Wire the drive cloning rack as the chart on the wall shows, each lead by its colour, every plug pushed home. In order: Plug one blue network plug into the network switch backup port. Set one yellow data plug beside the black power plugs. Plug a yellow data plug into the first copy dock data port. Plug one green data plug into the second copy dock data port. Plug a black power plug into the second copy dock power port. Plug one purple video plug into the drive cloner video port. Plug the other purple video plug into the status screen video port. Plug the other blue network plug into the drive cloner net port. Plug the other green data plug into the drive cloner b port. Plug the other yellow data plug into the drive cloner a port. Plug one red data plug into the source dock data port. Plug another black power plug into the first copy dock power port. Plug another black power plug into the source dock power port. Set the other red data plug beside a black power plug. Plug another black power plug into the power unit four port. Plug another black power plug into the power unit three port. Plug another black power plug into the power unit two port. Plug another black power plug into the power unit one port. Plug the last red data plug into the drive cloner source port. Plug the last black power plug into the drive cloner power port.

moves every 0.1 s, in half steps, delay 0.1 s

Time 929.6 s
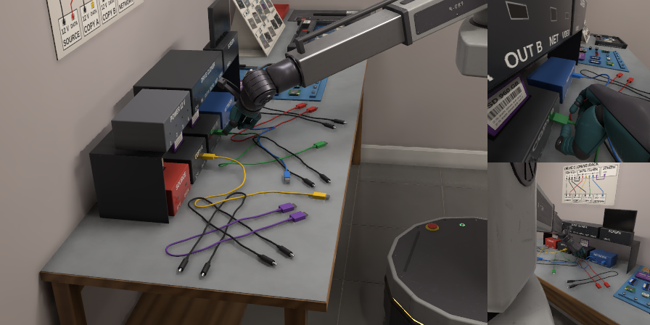C527 R478680656447584506525508596009t517528604i517568605m506536586r491532579l482532570e523631635

R558466490504494493500
R548474492502494492500
R530486496
R512494499
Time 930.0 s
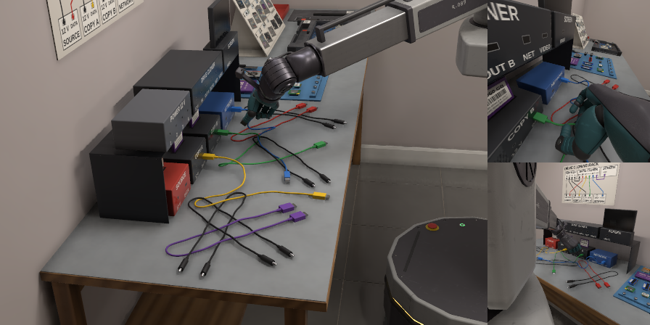C527 R489674653450586506521506598009t517528604i517568605m506536586r491532579l482532570e535624633

hold
hold
B500501500
B498508500
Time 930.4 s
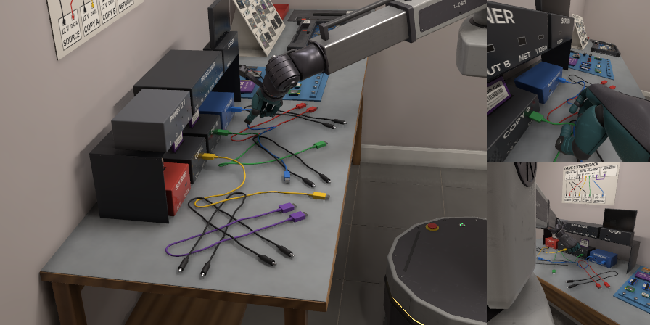C527 R492672653451587506521505598009t517528604i517568605m506536586r491532579l482532570e536623633

B496519500
B494530500
B493534500
B493532500
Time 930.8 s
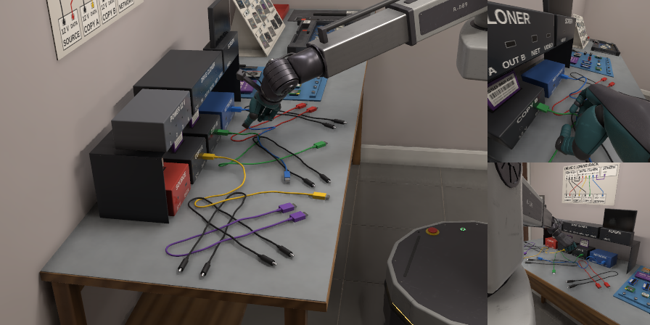C527 R490672646451587506521505598009t517528604i517568605m506536586r491532579l482532570e534624626

B495523500
R501498507500500500500
R501498507
hold
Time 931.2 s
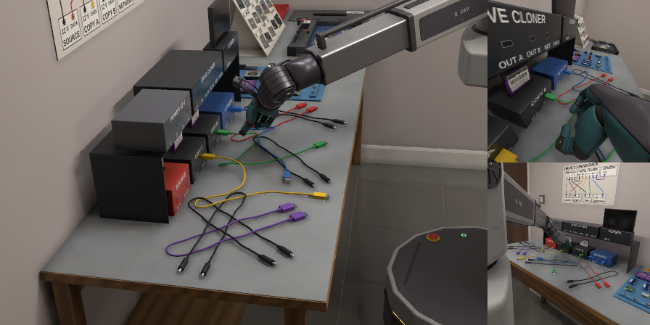C527 R488673636451587506521505598009t517528604i517568605m506536586r491532579l482532570e532623617

hold
hold
hold
hold
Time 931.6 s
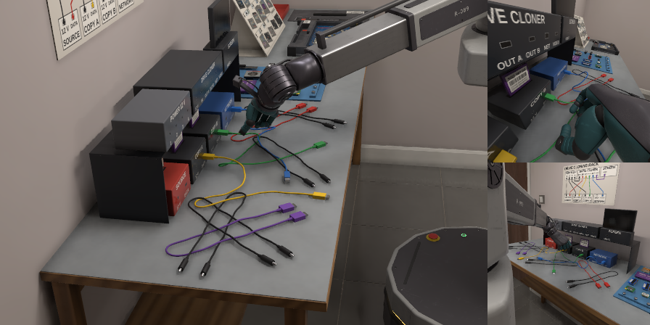C527 R488672636451587506521505598009t517528604i517568605m506536586r491532579l482532570e532624616

hold
R503500499500496500500
R506500497500490500500
R513502493500482500500
R518502492498476499500
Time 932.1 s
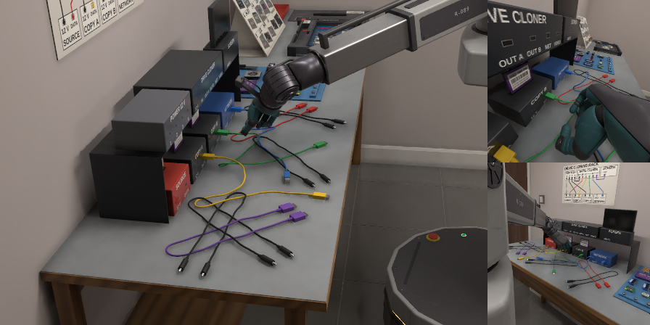C527 R489673636451587505518505598009t517528604i517568605m506536586r491532579l482532570e534624616

R522504489499472497500
R525504486501468498500
R529504484500462500500
R529502484498460499500
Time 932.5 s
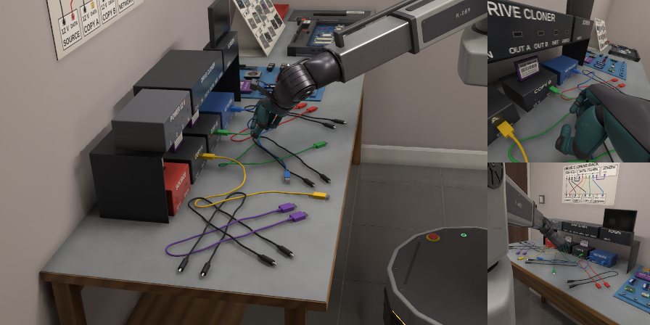C527 R494673632452588495498504600009t517528604i517568605m506536586r491532579l482532570e543624619

R529502484499462497500
R528504486499462497500
R529504484500460500500
R529504484500460500500
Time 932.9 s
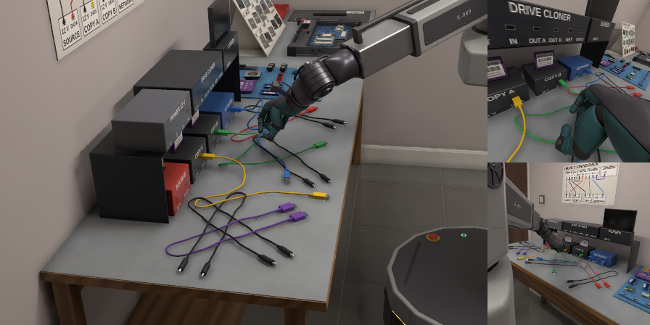C527 R501674628457588480466505594009t517528604i517568605m506536586r491532579l482532570e555624623

R529504484501462498500
R526504485499462497500
R527504483498462499500
R529504484500460500500
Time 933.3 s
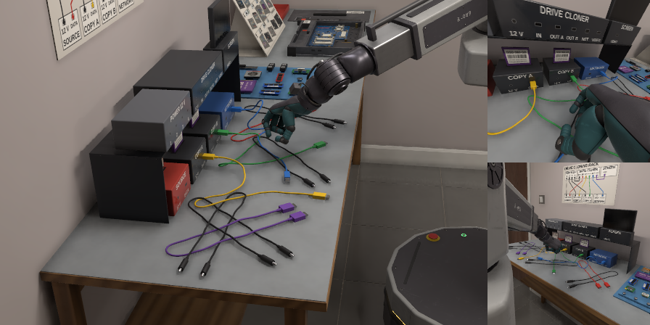C527 R507675624464589471444504583009t517528604i517568605m506536586r491532579l482532570e564624628

R529504484501460498500
R528502486501462498500
R526502485501462498500
R527504483498460499500
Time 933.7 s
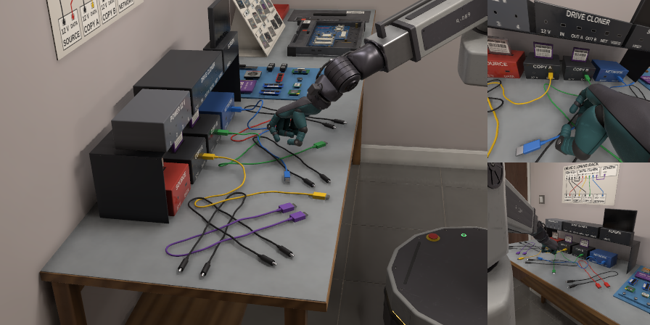C527 R514676619475589462421504561009t517528604i517568605m506536586r491532579l482532570e571624634

R528504481498460499500
R529502484501462498500
R529502484501462498500
R527504483501460498500
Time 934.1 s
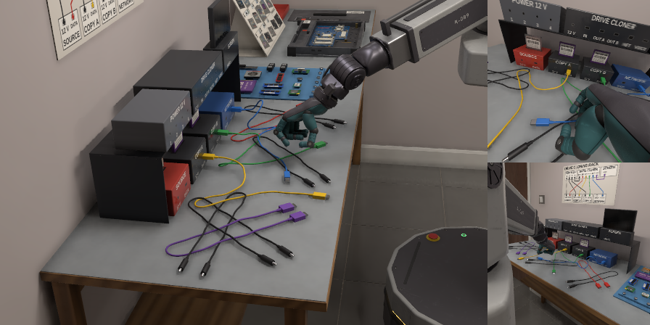C527 R521677615488590458407504536009t517528604i517568605m506536586r491532579l482532570e575624639

R527504483500460500500
R527504483500460500500
R530504482501460498500
R528502481501460498500
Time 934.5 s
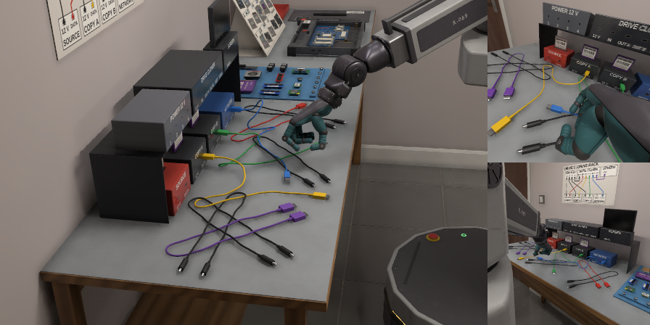C527 R527678610500590457400504508009t517528604i517568605m506536587r491532579l482532570e577625642

R528502481498460499500
R528504481498460499500
R527504483500462500500
R527504483501462498500
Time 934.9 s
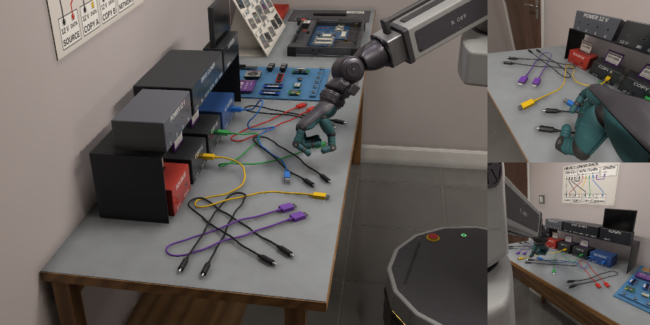C527 R534679606511591460402504480009t517528604i517568605m506536587r491532579l482532570e577625645

R525508484501466498500
R520512488501472498500
R513524493499482497500
R505530498498492499500
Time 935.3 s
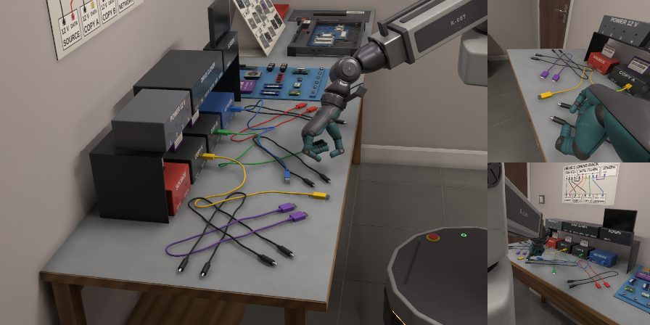C527 R539681603520591465409504459009t517528604i517568605m506536586r491532579l482532570e575626645

R500522500
R499508502
hold
hold
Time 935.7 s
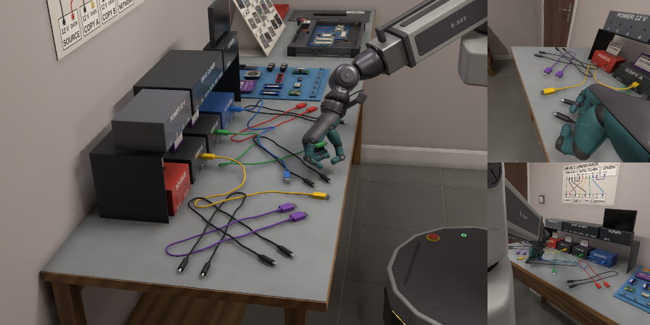C527 R540685603521591465410504457009t517528604i517568605m506536586r491532579l482532570e574630645

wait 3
R493506496t500499500i500501500
R488514489
R487524486501500498500
R490530490
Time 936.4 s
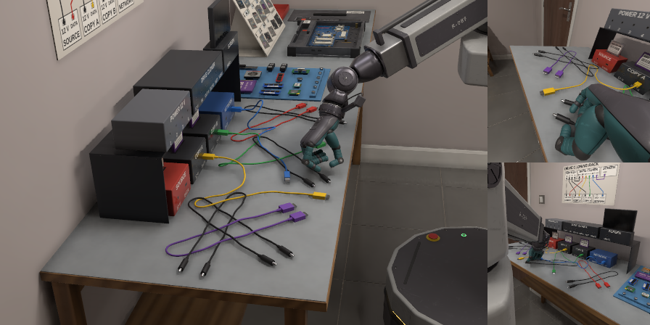C527 R538687601521591465410504457010t517527604i518569605m506536587r491532579l482532570e573632643

R493528496
R497522501
R499512502
hold
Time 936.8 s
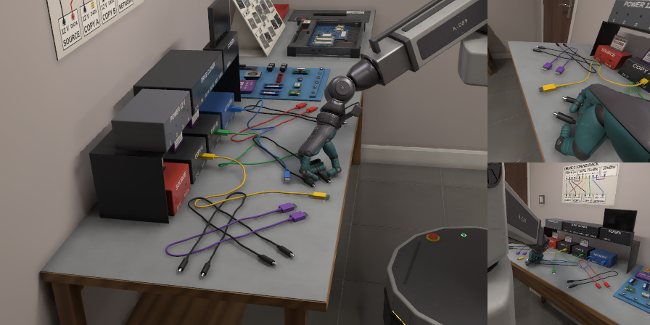C527 R537692600521591465410505457010t517527604i518568604m506536587r491532579l482532570e571636642

hold
Rt500503500i499498501
Rt500505500i500497501
hold
Ri500497501
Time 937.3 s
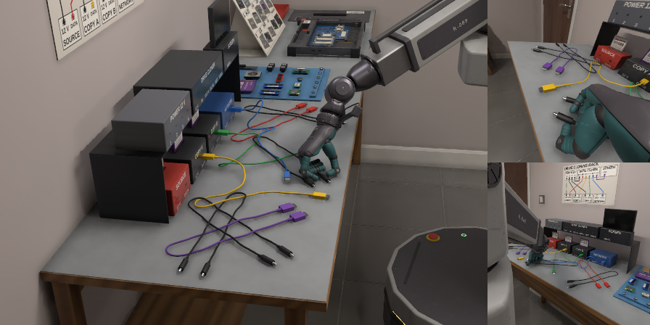C527 R537692600521591465410504457006t517530604i518567604m506536587r491532579l482532570e571636641

Rt500502500i500496501
hold
Rt500502500i500496500
Rt500502500i500496500
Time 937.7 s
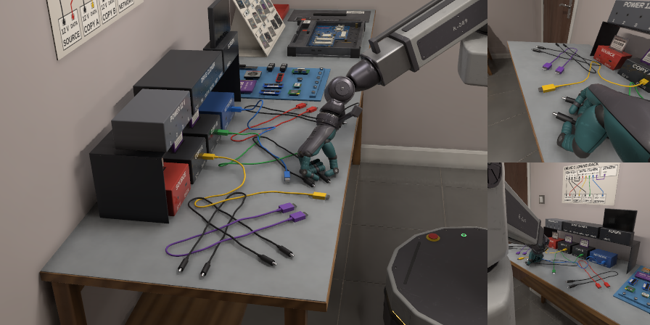C527 R537692600521591465410504457003t517533604i518565604m506536587r491532579l482532570e571636642

Rt500502500i500496500
Rt500502500i500496500
Rt500502500i500496500
Rt500502500i500496500
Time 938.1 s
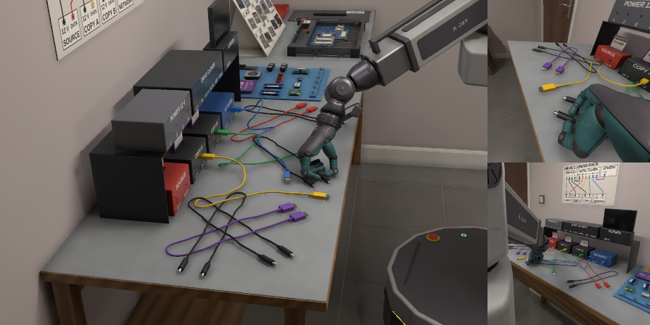C527 R537692600521591465410505457000t517535604i518562604m506536587r491532579l482532570e571636642

Rt500499500i500496500
Rt500502498i500497499
Rt501509494i502491494m500499496r500499496l501499498
R502506501t502517490i503485490m500498496l501499496
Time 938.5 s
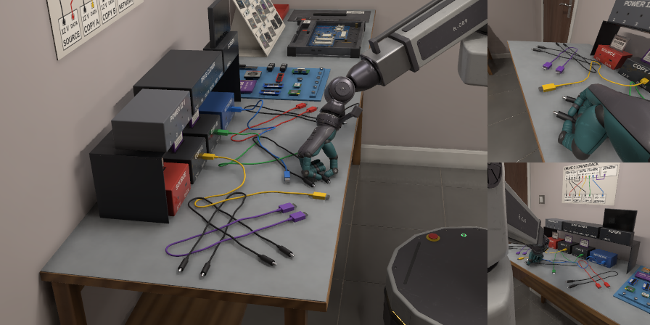C527 R537692600521591465410505457000t518535603i519559603m506536587r491532579l482532570e571636642

Rt502517489i503484489m500498496r500499496l502499496
R501506503t502519489i503484489m500498496r500499496l502499496
Rm500498496r500499496l502500496
Rm500499496r500499496l501499496
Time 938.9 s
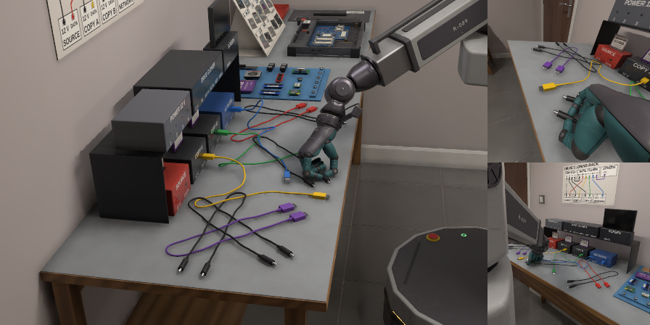C527 R537693600521591465410505457000t518537603i520557602m506534581r491531574l483531565e571637642

Ri503485490m500499496r500499496l501499496
Rm500499496r500499496l500499496
Rt502518488m500499496r500499496
R500500500m500499496r500499496
